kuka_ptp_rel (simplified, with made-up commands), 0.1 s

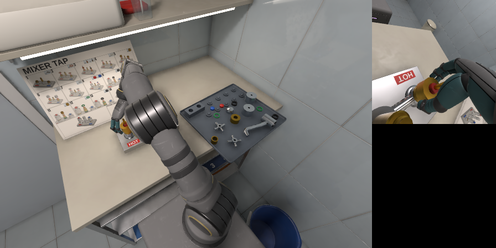R joints -19 36 -32 78 49 93 -128, 483 74 82, 0 0 -100, -34 94 0, 47, tips 13 9 104, 20 69 106, 6 69 105. Torso joints 463. Base. Head -34 50. Camera 3 115 591, 53 -36 -76, -56 -83 0

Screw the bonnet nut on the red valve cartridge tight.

GRIP(38.9)
SET_thumb({thumb_x 0.0, thumb_y 2.4, thumb_z 0.0})
SET_index({index_x 0.0, index_y -2.1, index_z 0.0})
SET_middle({middle_x 0.0, middle_y -2.5, middle_z 0.0})
